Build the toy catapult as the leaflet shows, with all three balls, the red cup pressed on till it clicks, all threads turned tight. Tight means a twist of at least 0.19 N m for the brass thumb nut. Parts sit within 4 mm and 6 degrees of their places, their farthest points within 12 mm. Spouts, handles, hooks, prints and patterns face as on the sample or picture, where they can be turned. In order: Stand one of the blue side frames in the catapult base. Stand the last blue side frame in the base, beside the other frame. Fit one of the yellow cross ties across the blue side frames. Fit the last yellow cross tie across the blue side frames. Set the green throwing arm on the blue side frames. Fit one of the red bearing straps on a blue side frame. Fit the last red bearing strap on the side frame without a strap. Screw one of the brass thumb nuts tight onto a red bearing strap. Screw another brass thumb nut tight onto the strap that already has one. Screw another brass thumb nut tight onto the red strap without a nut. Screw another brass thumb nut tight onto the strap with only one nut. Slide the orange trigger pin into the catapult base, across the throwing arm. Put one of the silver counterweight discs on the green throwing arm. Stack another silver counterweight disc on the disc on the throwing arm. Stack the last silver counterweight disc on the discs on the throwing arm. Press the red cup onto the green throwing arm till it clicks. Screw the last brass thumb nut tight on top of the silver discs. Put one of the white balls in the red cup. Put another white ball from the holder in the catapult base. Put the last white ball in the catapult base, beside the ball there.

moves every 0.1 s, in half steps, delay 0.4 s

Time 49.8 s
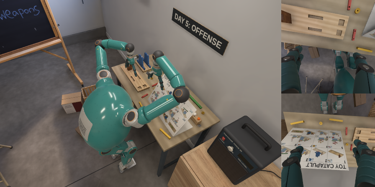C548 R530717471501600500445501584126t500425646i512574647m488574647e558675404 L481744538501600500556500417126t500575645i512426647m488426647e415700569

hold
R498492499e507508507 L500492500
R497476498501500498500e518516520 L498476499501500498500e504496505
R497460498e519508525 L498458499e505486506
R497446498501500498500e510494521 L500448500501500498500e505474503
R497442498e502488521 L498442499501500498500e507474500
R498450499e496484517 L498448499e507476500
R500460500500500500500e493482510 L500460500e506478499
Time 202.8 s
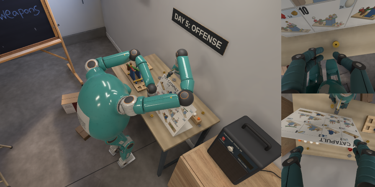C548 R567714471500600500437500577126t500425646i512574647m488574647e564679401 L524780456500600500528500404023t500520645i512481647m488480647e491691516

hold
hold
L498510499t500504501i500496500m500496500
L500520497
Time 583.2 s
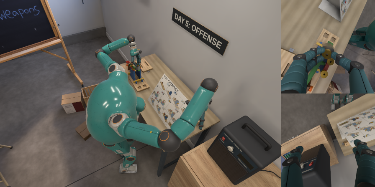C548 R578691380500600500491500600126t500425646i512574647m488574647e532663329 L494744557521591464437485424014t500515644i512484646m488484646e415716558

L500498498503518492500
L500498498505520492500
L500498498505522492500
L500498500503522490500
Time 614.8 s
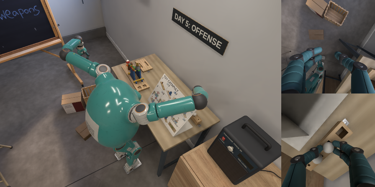C548 R606781456500600500530500595024t500479646i512519647m488519647e583683398 L362758590500600500570500571032t500525646i512476647m488476647e361688517

R500490500
R500476500
R500454500e492474491
R500436500502498501500m500496499e490466487
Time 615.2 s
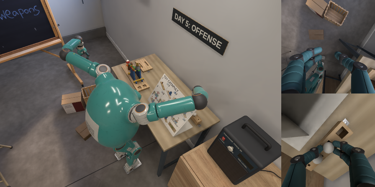C548 R606781456500600500530500595024t500479645i512519646m488519647e583683398 L362758590500600500570500571032t500525646i512476647m488476647e361688517

R500414500500492500500e487460481
R500404500499488502500e485460477
R500390503500486500500e482456478
R500396500499486502500e484464482
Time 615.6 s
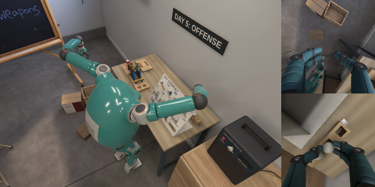C548 R606776456501600500530500595024t500479646i512519646m488519647e583680396 L362758590500600500570500571032t500525646i512476647m488476647e361687517

R499392502500486500500e483464483
R495392506500486500500e482464490
R484398513500484500500e482466500
R469406522499482502500e481468510
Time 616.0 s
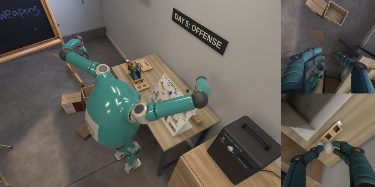C548 R606756456500600500523500597023t500479646i512519646m488519647e579671392 L362758590500600500570500571032t500525646i512476647m488476647e361687517

R452414536498482499500
R436438546498482499500
R424456554500482500500
R415474560499484502500e482476544
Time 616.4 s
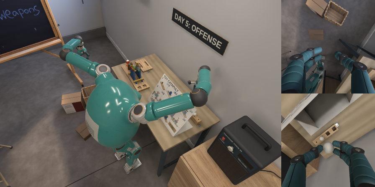C548 R604733457500600500512500599023t500479646i512519646m488519647e576664389 L362758590500600500570500571032t500525646i512476647m488476647e361687517

R414490561499486502500e478476549
R412494563502484501500e479480548
R412504560500486500500e483490553
R410494563503486500500e473482555
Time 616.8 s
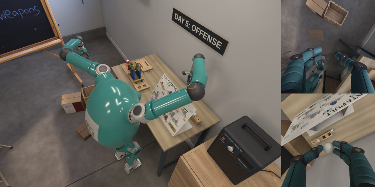C548 R591718467501600500498500600023t500479646i512519646m488519647e572657395 L362758590500600500570500571032t500525646i512476647m488476647e361687517

R412506560499486502500t500505498e475492562
R414500561500486500500e471492564
R412496563502486501500e466492563
R412502563502486501500e463496568
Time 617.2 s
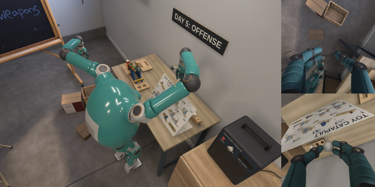C548 R572716480501600500486500599022t500479645i512518646m488519647e567653406 L362758590500600500570500571032t500525646i512476647m488476647e360687517

R414504561500486500500e460502571
R414504561500486500500e458504564
R415520560502484501500e457512571
R416528558502484501500e454514566
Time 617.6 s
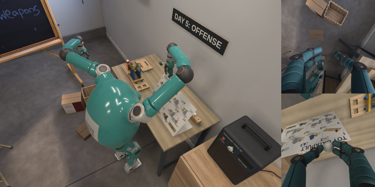C548 R553716493501600500476500597022t500480645i512518646m488519647e560651420 L362758590500600500570500571032t500525646i512476647m488476647e361687517

R422544555502484501500
R428558550500484500500
R436568546501484498500
R444582540503484500500e468540551
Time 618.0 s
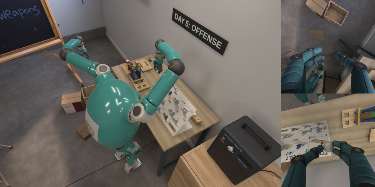C548 R534718507501600500465501594022t500480645i512518646m488519647e551652435 L362758590500600500570500571032t500525646i512476647m488476647e361687517

R453590532502484501500e473544545
R463592526500486500500e479554545
R464598525500486500500e479558542
R464598525502486501500e478560539
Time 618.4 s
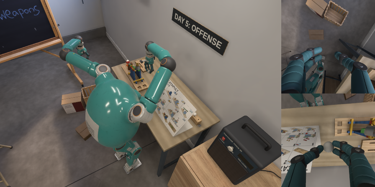C548 R518730518501600499454501589022t500480645i512518646m488519647e542659449 L362758590500600500570500571032t500525646i512476647m488476647e361687517

R464596525503486500500e472560537
R465596523501486498500e468566536
R471594520500488500500e470566530
R477586515500490500500
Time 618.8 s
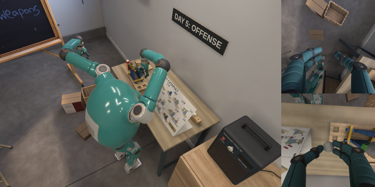C548 R509751524500600499444501583022t500480645i512518646m488519647e537670459 L362758590500600500570500571032t500525646i512476647m488476647e361687517

R488564508
R495542503
R500520500
hold
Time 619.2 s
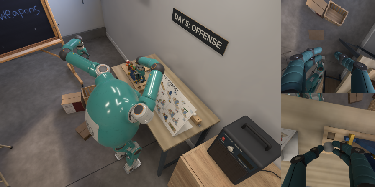C548 R502771529500600500436501577022t500480645i512518646m488519647e530685467 L362758590500600500570500571032t500525646i512476647m488476647e361687517

hold
R500500500
hold
R496502499
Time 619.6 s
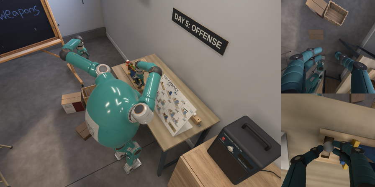C548 R500782531501600500435501576022t500480645i512518646m488519647e528692469 L362758590500600500570500571032t500525646i512476647m488476647e361687517

R494502498
R494502498
R497504500
R498510499
R500518500
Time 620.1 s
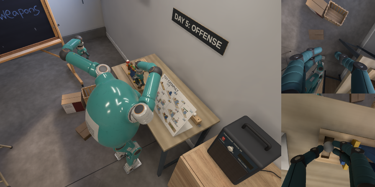C548 R500782530501600500435501576022t500480645i512518646m488519647e528692469 L362758590500600500570500571032t500525646i512476647m488476647e361687517

R500522500
R500522500
R500520500
R500518500
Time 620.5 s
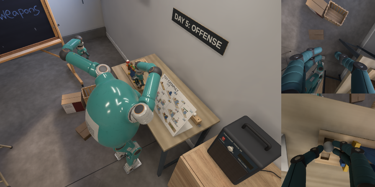C548 R499784530501600500435501576022t500480645i512518646m488519647e528693469 L362758590500600500570500571032t500525646i512476647m488476647e361687517

hold
R500504500
hold
hold
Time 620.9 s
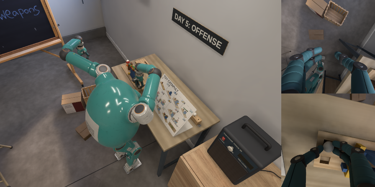C548 R499788530501600500435501576022t500480645i512518646m488519647e527696470 L362758590500600500570500571032t500525646i512476647m488476647e361687517

hold
Rt500502500i500498500m500498500
R500498500t500501500i500499500m500499500e496492499
R500496500t500499500i500501500m500501500
R500494500t500498500i500503500m500503500
R500484500500502500500t500497500i500504500m500503500
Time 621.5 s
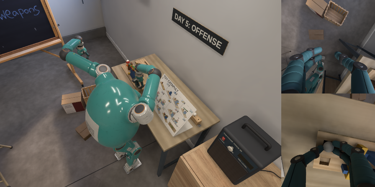C548 R499789530501600500435501576022t500480645i512519646m488519647e527698470 L362758590500600500570500571032t500525646i512476647m488476647e361687517

R507470501i500503500
R531466500500506500500i500502500m500503500
R558470501500512500500
R584474502500518500500i500501500
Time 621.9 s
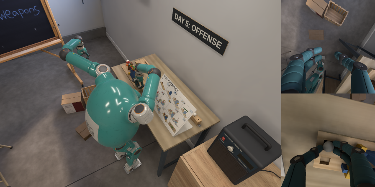C548 R499788530501600500435501576026t500478645i512520647m488520647e527696470 L362758590500600500570500571032t500525646i512476647m488476647e361687517

R600478501500520500500e549486478
R608480501500522500500t500499500e547490477
R610478502500522500500e545496477
R610478502500524500500e541502479
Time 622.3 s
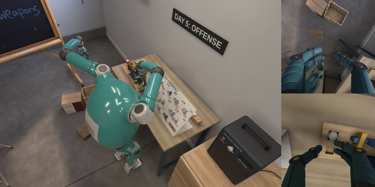C548 R508781530501600500440500580030t500476645i512523647m488523647e531692468 L362758590500600500570500571032t500525646i512476647m488476647e361687517

R610480502500522500500e536508481
R610480502500522500500e531510484
R610480502500522500500
R608480501500522500500
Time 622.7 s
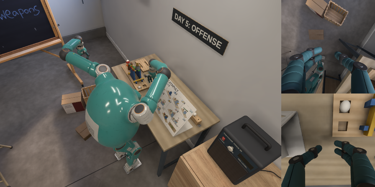C548 R531776531500600500454500589031t500475646i512523647m488524647e542690463 L362758590500600500570500571032t500525646i512476647m488476647e361687517

R607476499501522498500
R607480489500524497500
R605480480498526499500
R596484462500526500500
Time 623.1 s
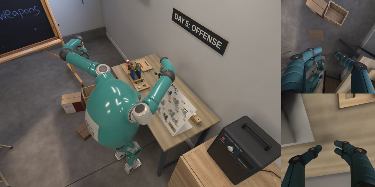C548 R555772531500600500470500595032t500475646i512523647m488524647e549693460 L362758590500600500570500571032t500525646i512476647m488476647e361687517

R592486444501528498500e550478461
R579488425501528498500
R563490414500526500500
R548496400499524502500
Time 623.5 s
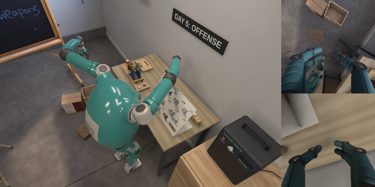C548 R577767528500600500488500599032t500475646i512523647m488524647e551699459 L362758590500600500570500571032t500525646i512476647m488476647e361687517

R538498397500524500500e556442406
R529498395500524500500e545446407
R526500392499522502500e536456408
R526502395499522502500e529466410
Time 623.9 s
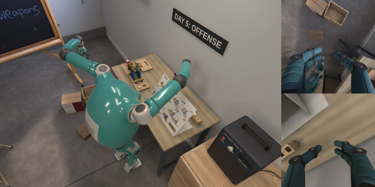C548 R594765511500600500508500600032t500475646i512523647m488524647e565692446 L362758590500600500570500571032t500525646i512476647m488476647e361687517

R529500392500522500500e525470409
R528500393499522502500e518476411
R528498393499522502500e513480412
R526500395499522502500e512492409
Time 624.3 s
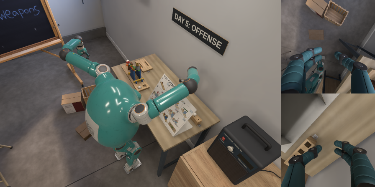C548 R600765488500600500525500597032t500475646i512523647m488524647e575681425 L362758590500600500570500571032t500525646i512476647m488476647e361687517

R529502395500522500500e510502405
R525510407500518500500
R521514424500516500500
R510530456e508526465
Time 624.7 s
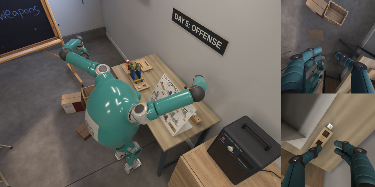C548 R606765465500600500541500591032t500475646i512523647m488524647e580675405 L362758590500600500570500571032t500525646i512476647m488476647e361687517

R505532484497504500500
R503522497
hold
hold
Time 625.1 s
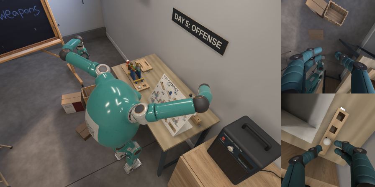C548 R611768446500600501553499585032t500475646i512523647m488524647e581675387 L362758590500600500570500571032t500525646i512476647m488476647e361687517

hold
R500514500t500497500i500503500m500503500
R500526500
R500532500
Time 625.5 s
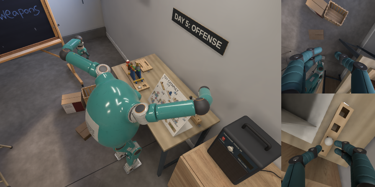C548 R612771445500600500554500584032t500475646i512523647m488524647e582679386 L362758590500600500570500571032t500525646i512476647m488476647e361687517

R499534502
R499532502
R500526500
hold
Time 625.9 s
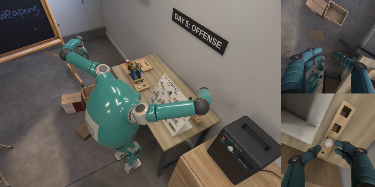C548 R612775445500600500554500584036t500473646i512526647m488526647e583680387 L362758590500600500570500571032t500525646i512476647m488476647e361687517

R500504500
hold
hold
Rt500505500i500494500m500494500
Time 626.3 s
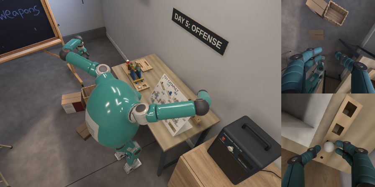C548 R612781445500600499554501584037t500472646i512526647m488527647e584684388 L362758590500600500570500571032t500525646i512476647m488476647e361687517

hold
Rt500505500m500494500
Rt500505500i500494500m500494500
Rt500505500i500494500m500494500
Rt500502500i500494500m500498500
Rt500503499i500498499m500497499
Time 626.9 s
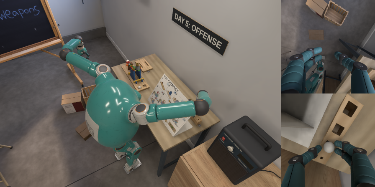C548 R612781445500600500554500584030t500476646i512523647m488523647e584684388 L362758590500600500570500571032t500525646i512476647m488476647e361687517

Rt500505498i500497498m500496498
hold
hold
hold
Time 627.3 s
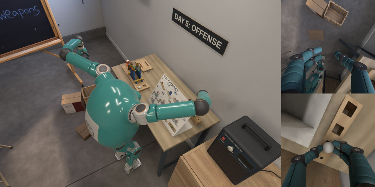C548 R612781445500600500554500584024t500479646i512519648m488519648e584684388 L362758590500600500570500571032t500525646i512476647m488476647e361687517

R500490500
R500476500
R499454502
R495436503500498500500e489466488
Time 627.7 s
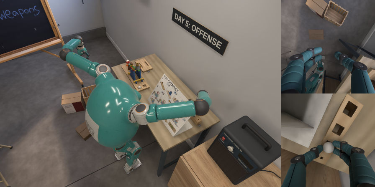C548 R612781445500600500554500584023t500479646i512519647m488519647e584684388 L362758590500600500570500571032t500525646i512476647m488476647e361687517

R485420516500492500500e485458490
R473408527500488500500e485460496
R466404532500486500500e484460497
R466402532500486500500e482456503
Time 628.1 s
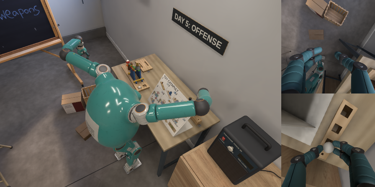C548 R611774445500600500554500584023t500479646i512519647m488519647e583682387 L362758590500600500570500571032t500525646i512476647m488476647e361687517

R466404532499484502500
R464404535499484502500
R461408538500484500500
R456410541500484500500e483462524
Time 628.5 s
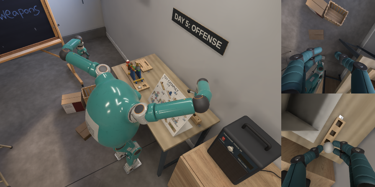C548 R605754451501600500546500589023t500479646i512519647m488519647e580673385 L362758590500600500570500571032t500525646i512476647m488476647e361687517

R448420548500484500500e482466534
R442428556500482500500e481468542
R435448560499482502500e482474550
R430454567502482501500e480474553
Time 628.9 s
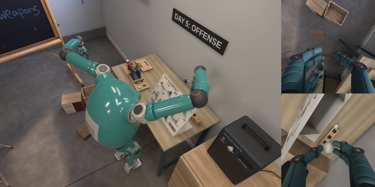C548 R597734458500600500535500594023t500479646i512519647m488519647e576665387 L362758590500600500570500571032t500525646i512476647m488476647e361687517

R426472569500484500500e477478559
R423482572500484500500e475482568
R420494572500484500500e477490566
R421498575502484501500e474494569
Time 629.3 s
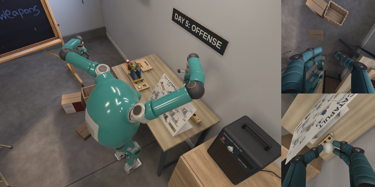C548 R584720471500600500522500598023t500479646i512519647m488519647e572658396 L362758590500600500570500571032t500525646i512476647m488476647e360687517

R419498573502484501500e469494573
R420500572500484500500e465498577
R420502572500486500500e462502575
R422510573500484500500e461510576
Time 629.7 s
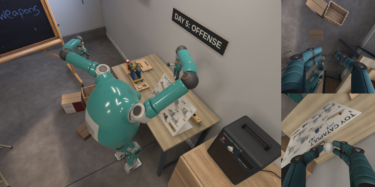C548 R567716486501600500510500600023t500479646i512519647m488519647e567654410 L362758590500600500570500571032t500525646i512476647m488476647e361687517

R425520570500484500500e457514571
R426528568502482501500e459522572
R428542565502482501500e459528570
R436560559500482500500
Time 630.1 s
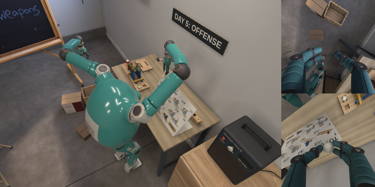C548 R550717502500600499498501600023t500479646i512519647m488519647e559653426 L362758590500600500570500571032t500525646i512476647m488476647e360687517

R443570551501482498500
R449578546503484500500
R457590540502484501500e473548545
R462594534500484500500
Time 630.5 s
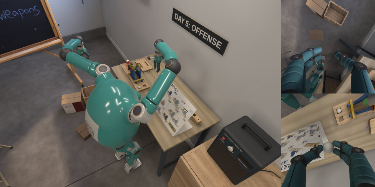C548 R534725516500600499485501599023t500479646i512519647m488519647e550658443 L362758590500600500570500571032t500525646i512476647m488476647e361687517

R465596531500484500500
R467598530502486501500
R469596529503486500500
R469596529501484498500e464566535
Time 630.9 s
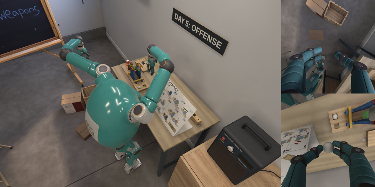C548 R523742526500600499472501596023t500479646i512519647m488519647e543669455 L362758590500600500570500571032t500525646i512476647m488476647e361688517

R473592524501486498500e462566531
R478586521500490500500e468564520
R488566511
R495546503
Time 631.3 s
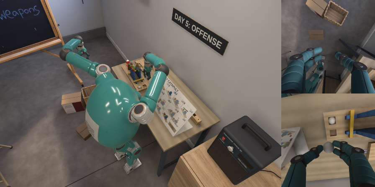C548 R516764533500600499462501592023t500479646i512519647m488519647e538683463 L362758590500600500570500571032t500525646i512476647m488476647e361687517

R502518501503500500500
hold
hold
hold
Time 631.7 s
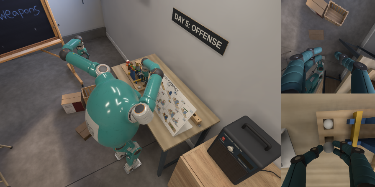C548 R512780536500600499456501590023t500479646i512519647m488519647e531697469 L362758590500600500570500571032t500525646i512476647m488476647e361687517

R497500500
R494502501
R494504501
R497504500
R500510500
